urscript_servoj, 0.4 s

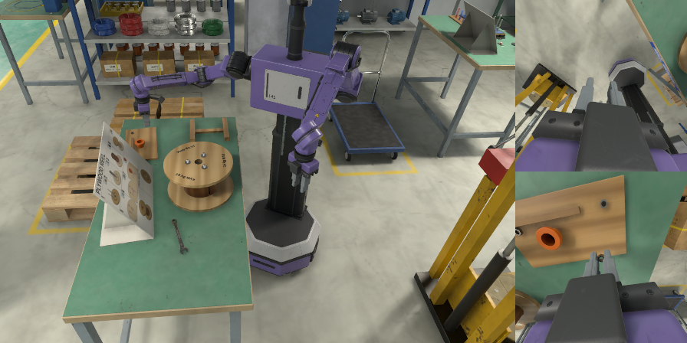R joints 142 130 54 96 -77 -124 71, 267 -654 936, 1 -1 -100, -81 -59 0, 12. L joints 144 -2 4 82 19 -72 -2, 572 213 1114, 0 0 -100, -44 -90 0, 28. Torso joints 827. Base. Camera 1500 407 1981, -71 -27 -66, -38 92 3
servoj([2.4806, 2.2759, 0.9436, 1.6826, -1.3419, -2.1709, 1.2344]) # right
rq_move(222) # right
servoj([2.5058, -0.0307, 0.0643, 1.4384, 0.3281, -1.2535, -0.0266]) # left
rq_move(178) # left
set_torso([0.827])
set_base([0.000, 0.000, 0.0000])

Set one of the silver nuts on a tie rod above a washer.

servoj([2.5373, 2.2065, 0.8557, 1.8594, -1.1735, -2.3249, 0.6955]) # right
rq_move(255) # right
servoj([2.5051, -0.0307, 0.0642, 1.4395, 0.3274, -1.2509, -0.0276]) # left
set_base([0.000, 0.000, 0.0001])
